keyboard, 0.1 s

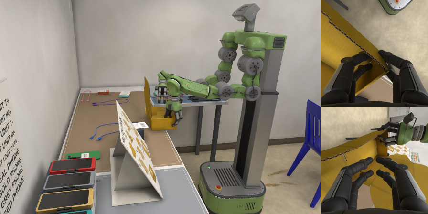R 26 554 1583, -3 46 -89, -1 -89 -46, 6, tips 18 -11 147, 18 11 147, -18 12 147, -18 -11 147. L 93 625 1375, 0 100 1, 79 1 -61, 3, tips 19 16 145, 18 -3 139, -18 -12 144, -18 13 145. Base. Camera 1464, 1 35 93, 100 -3 0

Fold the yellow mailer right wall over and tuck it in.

R> d18 r2 w14 i1 q1 L> x3
